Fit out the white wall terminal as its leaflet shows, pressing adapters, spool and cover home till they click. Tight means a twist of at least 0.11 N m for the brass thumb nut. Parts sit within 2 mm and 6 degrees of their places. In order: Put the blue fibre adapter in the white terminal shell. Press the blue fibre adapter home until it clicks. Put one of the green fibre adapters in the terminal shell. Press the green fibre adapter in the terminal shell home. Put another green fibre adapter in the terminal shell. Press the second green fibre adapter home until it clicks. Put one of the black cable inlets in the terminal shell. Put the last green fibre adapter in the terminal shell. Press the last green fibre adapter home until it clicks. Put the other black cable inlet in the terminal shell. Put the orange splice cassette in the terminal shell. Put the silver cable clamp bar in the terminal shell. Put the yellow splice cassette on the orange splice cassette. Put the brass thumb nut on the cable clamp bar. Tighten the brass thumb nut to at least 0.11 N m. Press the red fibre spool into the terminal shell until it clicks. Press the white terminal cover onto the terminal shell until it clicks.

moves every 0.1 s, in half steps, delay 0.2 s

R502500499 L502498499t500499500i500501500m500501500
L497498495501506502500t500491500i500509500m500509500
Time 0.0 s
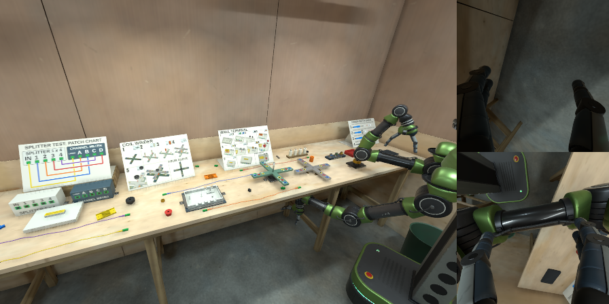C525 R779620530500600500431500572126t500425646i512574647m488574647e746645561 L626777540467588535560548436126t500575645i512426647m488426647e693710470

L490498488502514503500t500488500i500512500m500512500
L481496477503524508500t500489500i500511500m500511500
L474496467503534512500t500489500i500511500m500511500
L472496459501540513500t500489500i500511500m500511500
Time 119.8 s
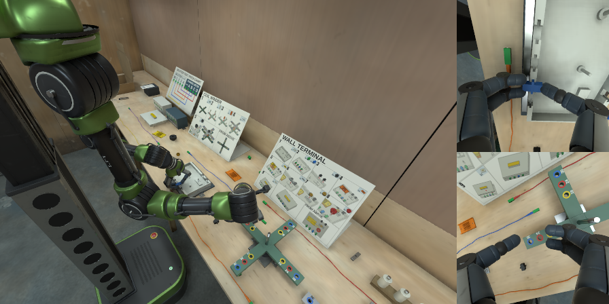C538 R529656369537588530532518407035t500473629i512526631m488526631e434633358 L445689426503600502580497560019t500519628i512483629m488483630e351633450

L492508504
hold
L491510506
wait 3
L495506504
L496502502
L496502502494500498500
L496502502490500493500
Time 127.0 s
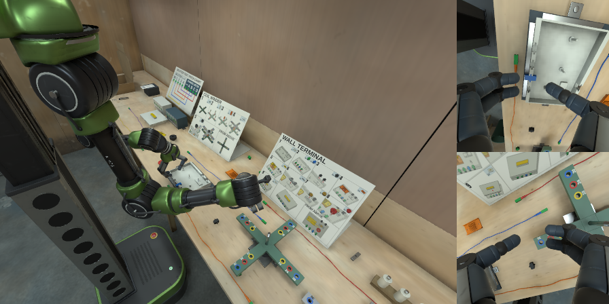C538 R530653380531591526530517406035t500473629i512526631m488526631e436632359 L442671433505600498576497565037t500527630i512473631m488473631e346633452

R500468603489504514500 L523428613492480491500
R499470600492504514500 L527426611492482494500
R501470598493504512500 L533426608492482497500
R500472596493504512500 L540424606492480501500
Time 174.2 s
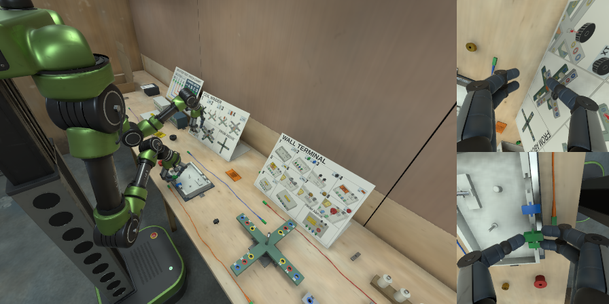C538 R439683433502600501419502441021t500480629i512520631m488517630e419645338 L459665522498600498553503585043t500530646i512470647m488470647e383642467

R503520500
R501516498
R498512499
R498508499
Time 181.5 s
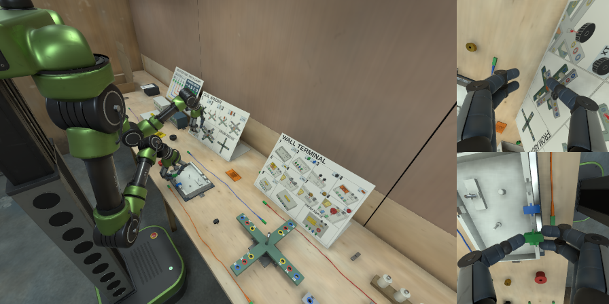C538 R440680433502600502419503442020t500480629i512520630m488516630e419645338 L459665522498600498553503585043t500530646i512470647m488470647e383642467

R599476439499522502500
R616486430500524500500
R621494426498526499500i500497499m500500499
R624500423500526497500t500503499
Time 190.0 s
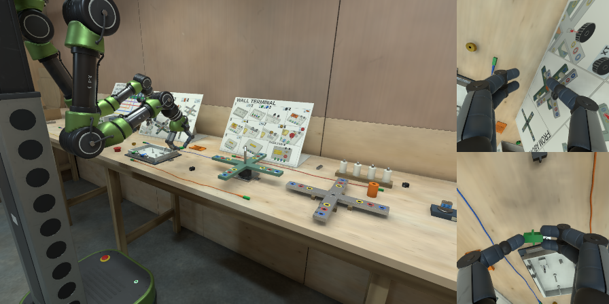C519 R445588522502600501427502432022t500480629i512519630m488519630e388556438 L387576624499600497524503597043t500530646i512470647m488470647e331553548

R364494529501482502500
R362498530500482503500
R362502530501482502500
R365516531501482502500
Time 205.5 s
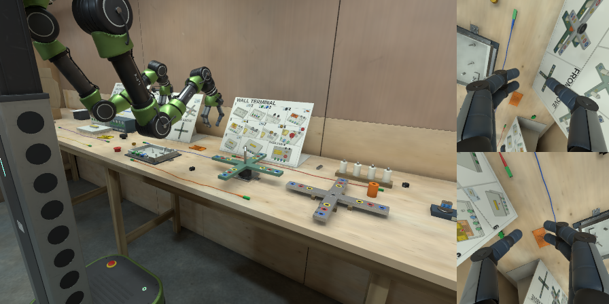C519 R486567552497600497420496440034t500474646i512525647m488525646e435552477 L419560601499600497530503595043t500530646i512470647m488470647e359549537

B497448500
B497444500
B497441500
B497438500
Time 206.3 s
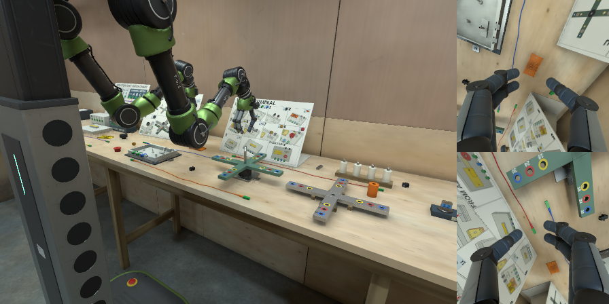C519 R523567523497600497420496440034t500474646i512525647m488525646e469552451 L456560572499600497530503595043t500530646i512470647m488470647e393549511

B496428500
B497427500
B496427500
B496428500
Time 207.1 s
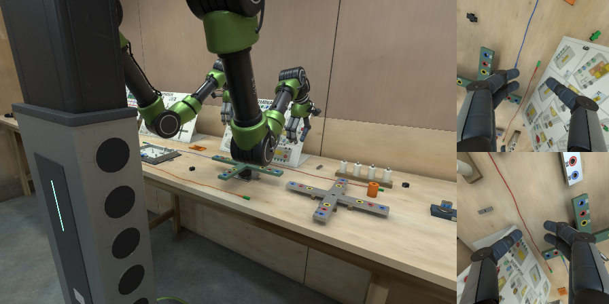C519 R572567484497600497420496440034t500474646i512525647m488525646e518552412 L506560533499600497530503595043t500530646i512470647m488470647e442549473

B497433500
B496435500
B496438500
B497441500
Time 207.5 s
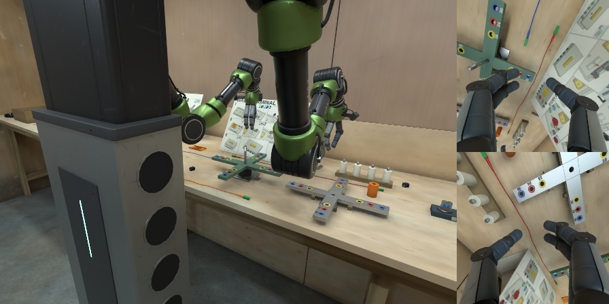C519 R596567466497600497420496440034t500474646i512525647m488525646e542552394 L529560515499600497530503595043t500530646i512470647m488470647e466549454

B497444500
B497447500
B497451500
B498455500
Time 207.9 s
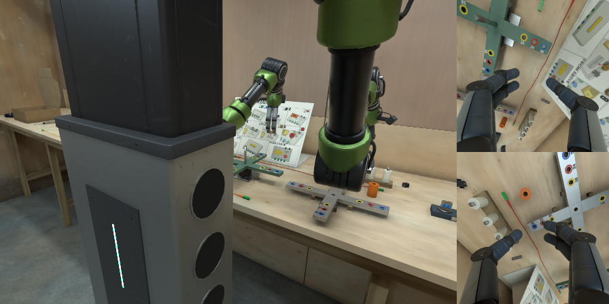C519 R616567450497600497420496440034t500474646i512525647m488525646e563552378 L549560499499600497530503595043t500530646i512470647m488470647e486549438

B498459500
B498464500
B498469500
B499473500
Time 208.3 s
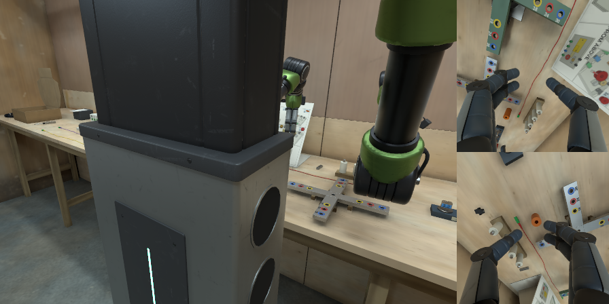C519 R631567438496600497420496440034t500474646i512525647m488525646e578552365 L565560487499600497530503595043t500530646i512470647m488470647e502549425

B499478500
B499484500
B499489500
B500494500
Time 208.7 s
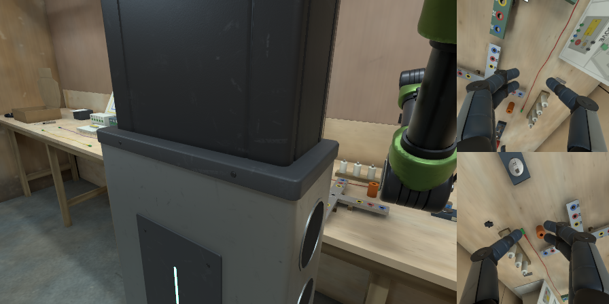C519 R640567431496600497420496440034t500474646i512525647m488525646e588552358 L573560481499600497530503595043t500530646i512470647m488470647e512549418

hold
hold
R513510518 L512514504
R531524537 L533530506500502500500
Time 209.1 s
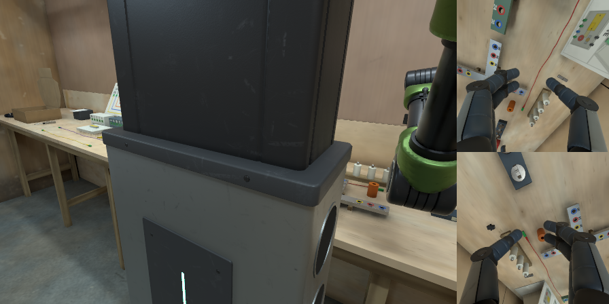C519 R641567430497600497420496440034t500474646i512525647m488525646e590552356 L575560480499600497530503595043t500530646i512470647m488470647e514549416

R554540560 L556552510500504500500
R569554578502500499500 L571566514500506500500
R576560588 L579574515
R577562593 L582576516500506497500
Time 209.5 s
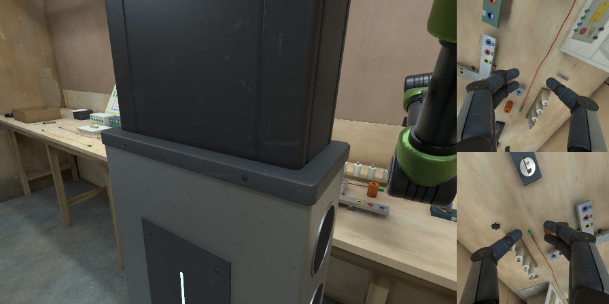C519 R647572437496600497420495440034t500474646i512525647m488525646e593550359 L580565481498600497531503595043t500530646i512470647m488470647e516548417

R573568590 L579574515500506497500
R567572585502500499500 L572570513500506497500
R549568570 L557556509
R531556551 L541540506499504498500
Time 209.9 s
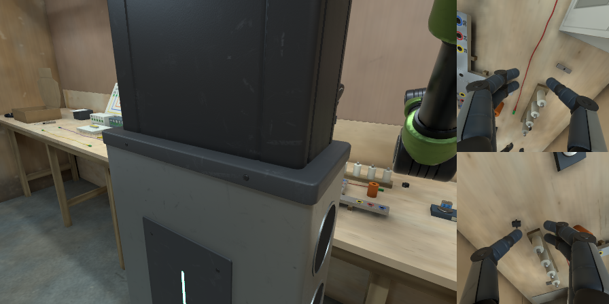C519 R661584454496600497420495440034t500474646i512525647m488525646e603540373 L595579484498600496535504594043t500530646i512470647m488470647e523544419

R513536530 L521520502
hold
L502500499502500499500
hold
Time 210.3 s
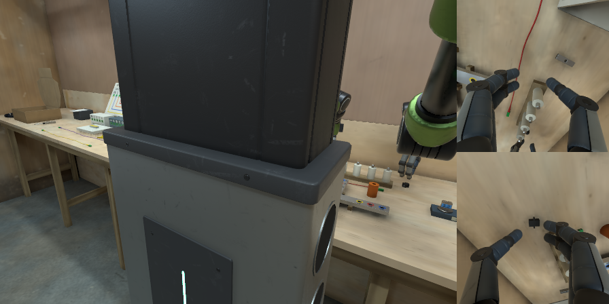C519 R665592461496600497420495440034t500474646i512525647m488525646e606534378 L601585485498600496536505593043t500530646i512470647m488470647e526542420

hold
hold
hold
R497514495500508500500
R495530489500514500500
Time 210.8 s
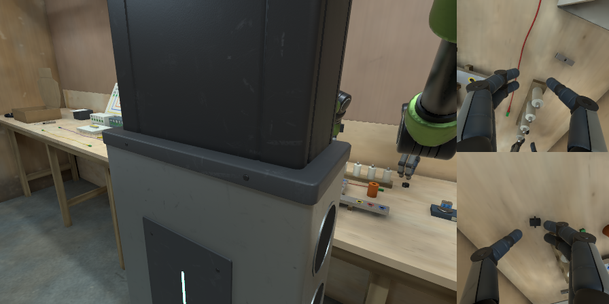C519 R665592461497600497420496440034t500474646i512525647m488525646e606534379 L601585485499600496536504593043t500530646i512470647m488470647e526541420

R495540489500514500500
R497538492
R498530497
R499520498
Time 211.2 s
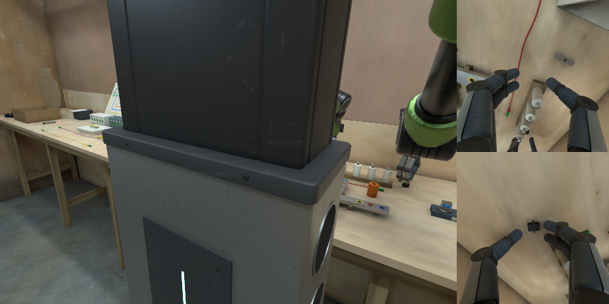C519 R665597460496600498416496445034t500474646i512525647m488525646e606534378 L601585485499600496536504593043t500530646i512470647m488470647e526541420

R499512498
R499504498
hold
Rt500505500i500495500m500497501
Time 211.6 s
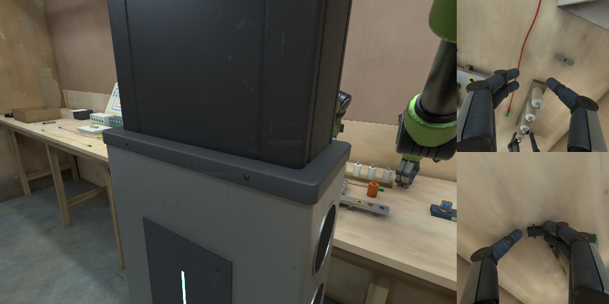C519 R665601460497600498416496446034t500474646i512525647m488525646e606534379 L601585485499600496536504593043t500530646i512470647m488470647e526541420

Rm500496501
Rt500505500i500494500m500495500
Rt500505500i500494500m500494500
Rt500505500i500495500m500494500
Rt500505500i500494500m500495500
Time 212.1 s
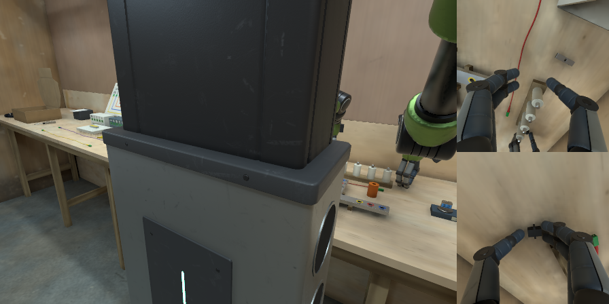C519 R665601460497600498416496446026t500478646i512521647m488522647e606534379 L601585485499600496536504593043t500530646i512470647m488470647e526541420

Rt500505500i500494500m500494500
Rt500501499i500499499m500498499
Rt500504498i500498498m500496498
Rt500505497i500497498
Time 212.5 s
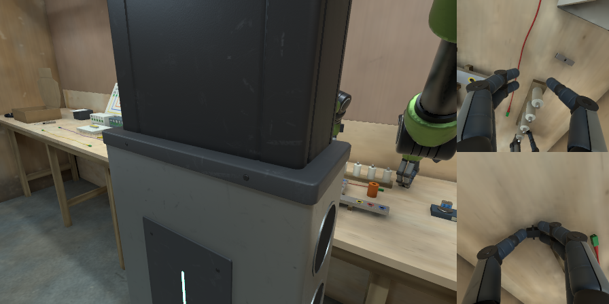C519 R665601460497600498416496446016t500482646i512515647m488517648e606534379 L601585485499600496536504593043t500530646i512470647m488470647e526541420

Rt500506498i500497499
R497494500t500505499
R497488500t500504499m500495499
R497480500
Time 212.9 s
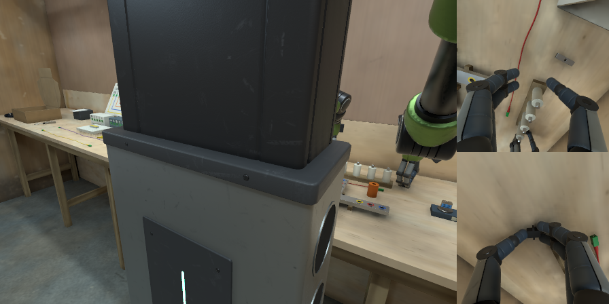C519 R665601460496600498416496446015t500483645i512515646m488517647e606534379 L601585485499600496536504593043t500530646i512470647m488470647e526541420

R499476498
R499468498
R499460498
R498452497
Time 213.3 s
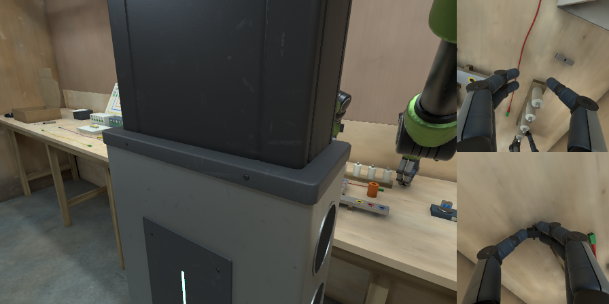C519 R665599460496600498416496446015t500483645i512514646m488517647e606534378 L601585485499600496536504593043t500530646i512470647m488470647e526541420

R499446498
R499448498
R497452500
R497468500
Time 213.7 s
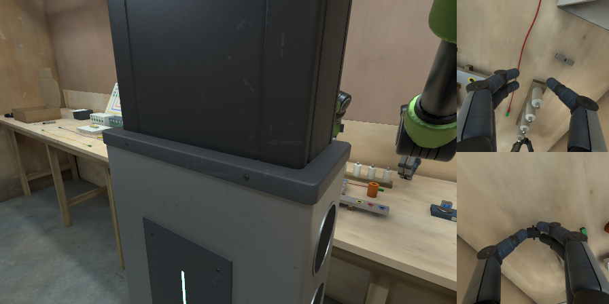C519 R665592460497600498416496446015t500483645i512514646m488517647e606535378 L601585485499600496536504593043t500530646i512470647m488470647e526541420

hold
hold
R499496498
hold
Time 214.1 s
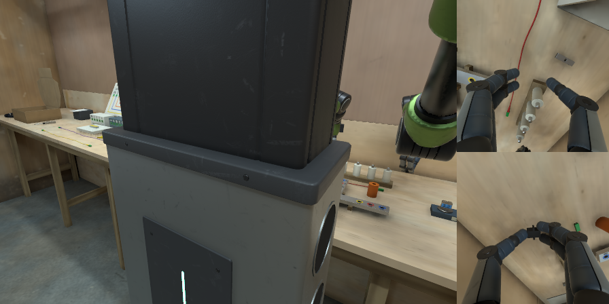C519 R665586460497600498416496446015t500483645i512514646m488517647e606535378 L601585485499600496536504593043t500530646i512470647m488470647e526541420

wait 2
R487484478500502500500 L481482494
R473468455500502497500 L465462488499500498500
R454452427500504497500 L442438480499500496500
R437442407502504496500 L426422474
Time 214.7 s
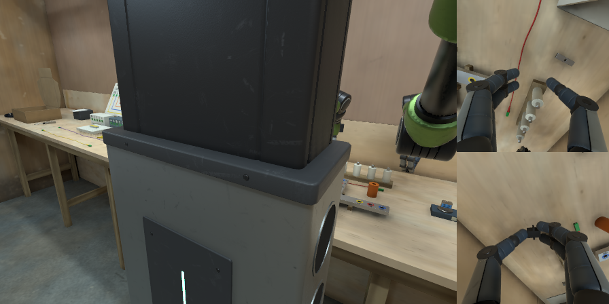C519 R665585460496600498416496446015t500483645i512514646m488517647e605535378 L601584485499600496536504593043t500530646i512470647m488470647e525542420

R428438397500504497500 L415412469498500494500
R423438393500504497500 L411410470497500495500
R423438393500504497500 L411410467497500495500
R425442396500504500500i500499500m500494498 L414414467497500495500
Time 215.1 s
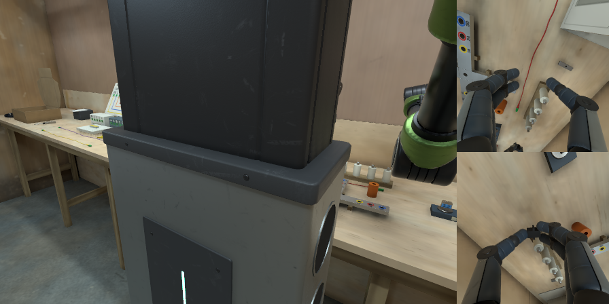C519 R656577446499600499415499448015t500483645i512514646m488517647e598545367 L590573481501600496536503593043t500530646i512470647m488470647e519546417

R437450410500504500500 L428426470
R452460431 L442444477496500498500
R470476457 L465464485
hold
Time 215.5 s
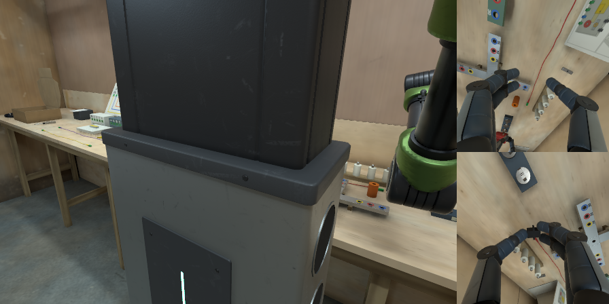C519 R644566428500600501413501450015t500483645i512515646m488517647e589553353 L575558476505600495536503593043t500530646i512470647m488470647e512550415

L493494497
hold
hold
hold
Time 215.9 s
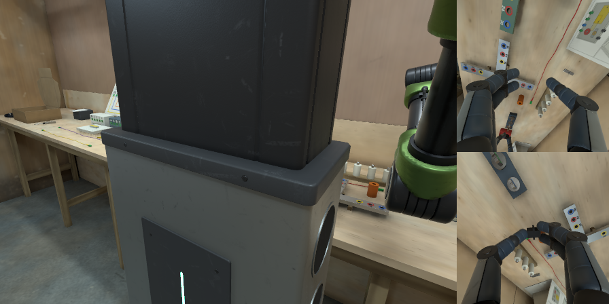C519 R641565424500600500413500450015t500483645i512515646m488517647e588554352 L572555475505600494536504593043t500530646i512470647m488470647e511550415

B500501500
B501506500
R497498500 B502514500
B503521500
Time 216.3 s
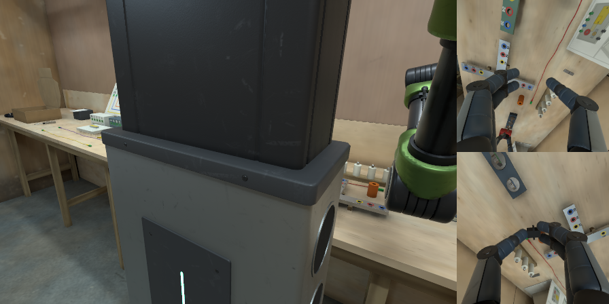C519 R641565424500600500413500450015t500483645i512515646m488517647e588554352 L572555475505600494536504593043t500530646i512470647m488470647e511550415

B504528500
B506535500
B507542500
B507547500
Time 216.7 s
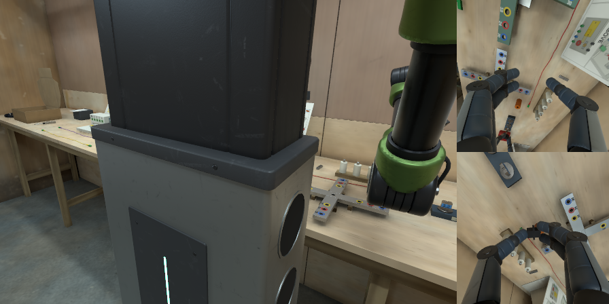C519 R633565431500600500413500450015t500483645i512515646m488517647e582554358 L565555482505600494536504593043t500530646i512470647m488470647e505550421

B507552500
B509557500
B510561499
B510565499
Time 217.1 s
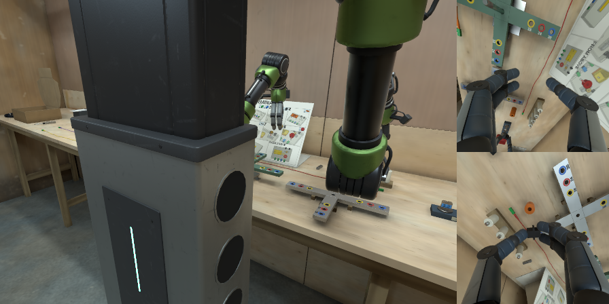C519 R618565446500600500413500450015t500483645i512515646m488517647e567554372 L549555496505600494536504593043t500530646i512470647m488470647e491550435

B510568500
B510570500
B510570500
B511571500
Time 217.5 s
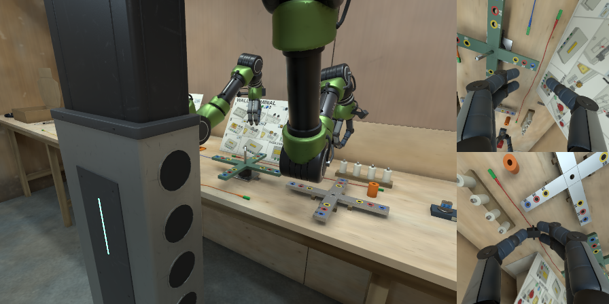C519 R597565466500600500413500450015t500483645i512515646m488517647e547554392 L528555517505600494537504593043t500530646i512470647m488470647e470550455

B511571500
B511570500
B510568500
B510565500
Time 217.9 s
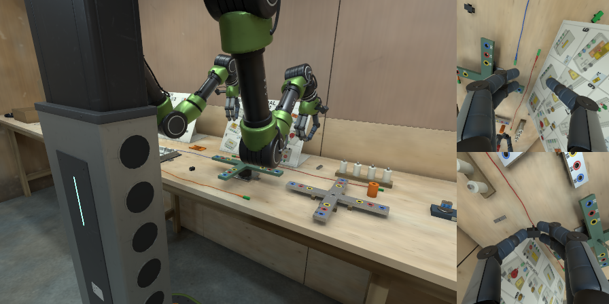C519 R572565490500600500413500451015t500483645i512515646m488517647e519554418 L503555541505600494537504593043t500530646i512470647m488470647e442550481

B509562500
B509559500
B508554500
B507548500
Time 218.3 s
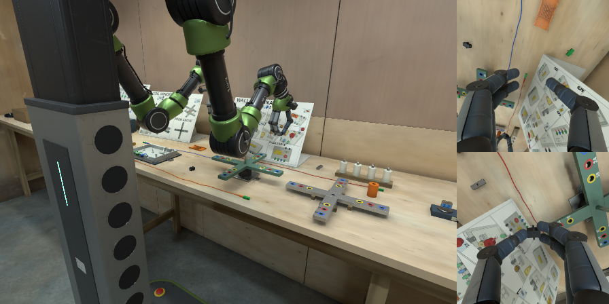C519 R551564510500600500413500451015t500483645i512515646m488517647e499554437 L483555560505600494537504593043t500530646i512470647m488470647e422550501

B506543500
B506537499
B505530499
B504523500
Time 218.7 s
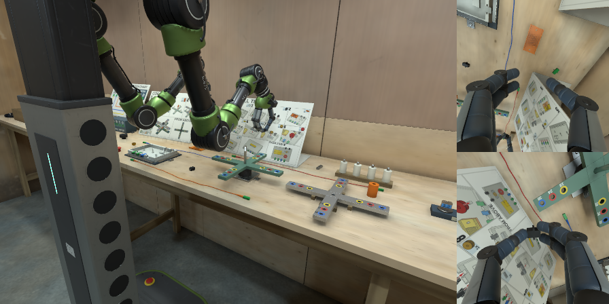C519 R538564522500600500413500451015t500483645i512515646m488517647e487554448 L470555572505600493537504593043t500530646i512470647m488470647e411550511

B502516500
B501509500
hold
hold
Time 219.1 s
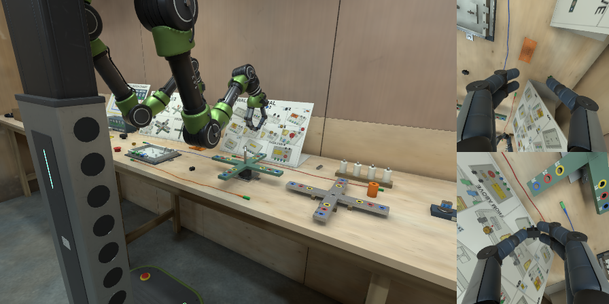C519 R532564528500600500413500451015t500483645i512515646m488517647e479554456 L463555579505600493537504593043t500530646i512470647m488470647e403550519

hold
hold
hold
hold
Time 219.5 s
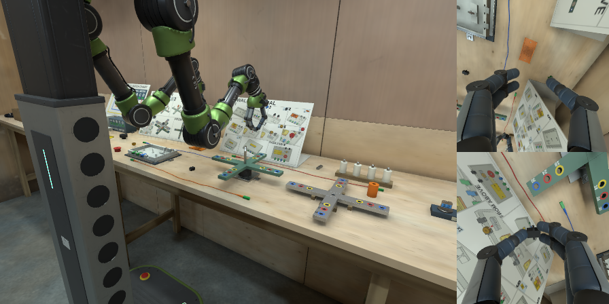C519 R532565528500600500413500451015t500483645i512515646m488517647e479554456 L464555578505600494537504593043t500530646i512470647m488470647e403550519

hold
hold
hold
R499494498 L499494498
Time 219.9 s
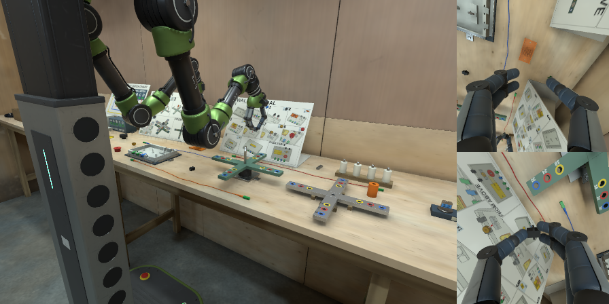C519 R532564528500600500413500451015t500483645i512515646m488517647e479554456 L463555578505600494537504593043t500530646i512470647m488470647e403550519

R499482498e501482502 L499482498e501482502
R499464498e501464502 L499464498e501464502
R499448498e501448502 L499448498e501448502
R499440498e502444503 L499440498e502442503
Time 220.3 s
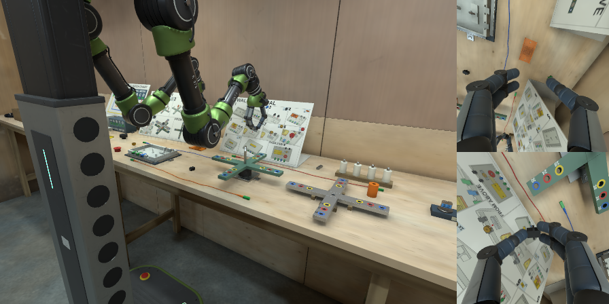C519 R532562528500600500413500451015t500483645i512515646m488517647e479552456 L464552578505600494537504593043t500530646i512470647m488470647e403548519

R499442498e501444502 L496444498e501444502
R497456500e500452500 L497456500e500452500
hold
hold
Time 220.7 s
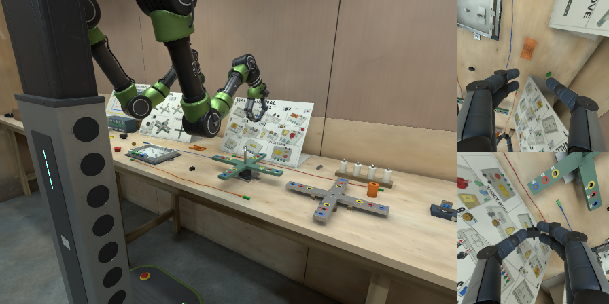C519 R532554528500600500413500451015t500483645i512515646m488517647e479545456 L464544578505600494537504593043t500530646i512470647m488470647e403541519

R499496498 L499496498
hold
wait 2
L512520504
L529546509
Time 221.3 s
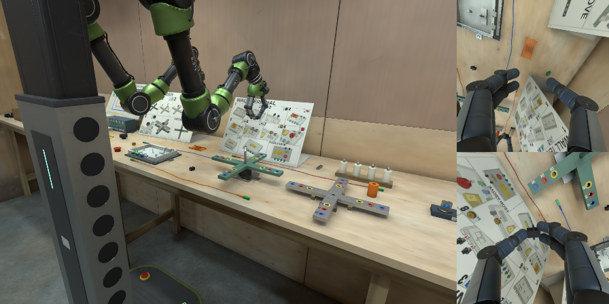C519 R532552528500600500413500451015t500483645i512515646m488517647e479541456 L464542578505600494537504593043t500530646i512470647m488470647e403537519

L546578517501500502500
L558600520
L567612522
L571618521
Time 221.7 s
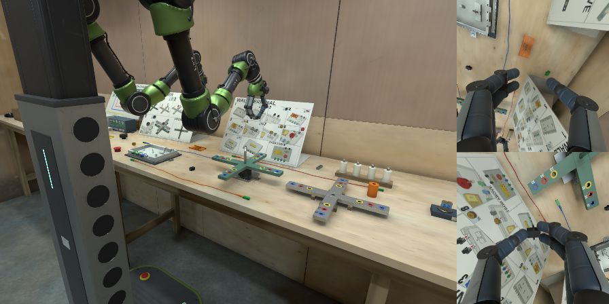C519 R532552528500600500413500451015t500483645i512515646m488517647e479541456 L469550580504600494537504593043t500530646i512470647m488470647e403537518

L571618521
L571618518
L570620517
L571616514
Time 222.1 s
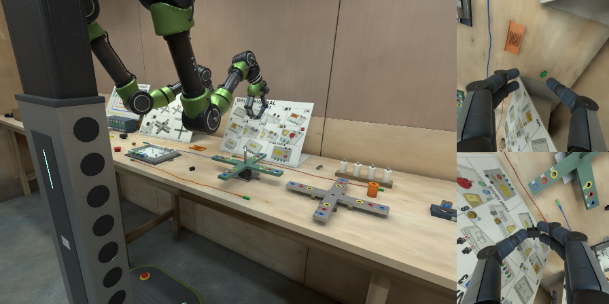C519 R532552528500600500413500451015t500483645i512515646m488517647e479541456 L480570584504600494537505593043t500530646i512470647m488470647e407535519

L560598509
L549572504502500496500
L530540501
L513518498
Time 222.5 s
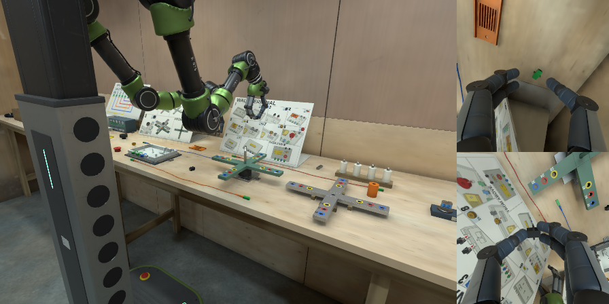C519 R532552528500600500413500451015t500483645i512515646m488517647e479541456 L490587587503600493537505593043t500530646i512470647m488470647e412532522

hold
hold
hold
hold
